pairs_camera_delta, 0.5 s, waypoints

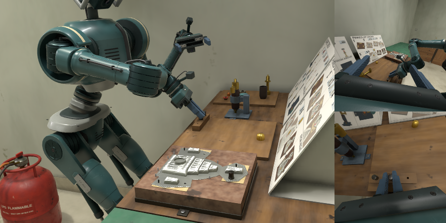R 124 11 1226, 71 70 9, -19 32 -93, 12. L 110 -267 1349, 14 36 -92, -97 22 -6, 110. Base. Camera 448, -7 -95 -31

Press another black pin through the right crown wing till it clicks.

R: position x=-13 y=-41 z=-48 grip=-12
